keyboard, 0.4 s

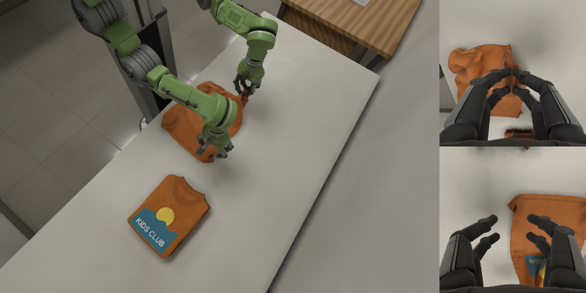R 35 701 273, 0 100 1, -81 0 59, 50, tips 19 -33 146, 18 33 146, -18 33 146, -18 -33 147. L 154 666 506, 0 100 0, 80 0 -60, 0, tips 19 6 148, 18 -10 148, -18 -10 148, -18 6 148. Base. Camera 1622, 7 93 36, 100 -8 0

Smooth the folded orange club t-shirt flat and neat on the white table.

R> a25 f21 w10 e1 x2 index 0 1 0 middle 0 1 0 ring 0 -2 0
